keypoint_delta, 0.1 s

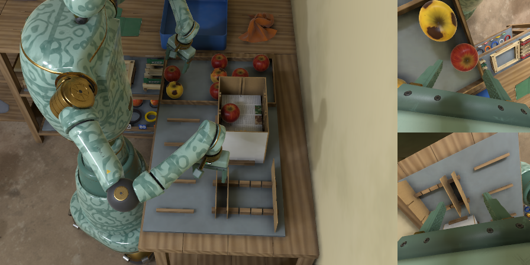R 11 1248 801, -1 100 0, -98 -1 21, 78. L -120 1345 1415, -26 96 9, -74 -26 62, 84. Base. Camera 1454, -2 79 62, 100 2 0

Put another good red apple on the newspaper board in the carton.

R500500500 L492522501501501500500501500
